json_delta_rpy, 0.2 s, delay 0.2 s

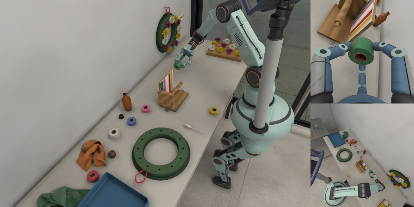R 492 -58 1016, 19 85 -48, 97 -10 21, 51, tips 0 -33 146, 28 16 146, -30 17 146. Base. Camera -64 995 1805, 44 -57 -69, -84 -53 -9

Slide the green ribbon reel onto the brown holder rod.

{"arm": {"position": {"x": -18.1, "y": -10.3, "z": -17.0}, "rotation": {"roll": 4.3, "pitch": -4.5, "yaw": 4.2}, "grip": 0.25}}
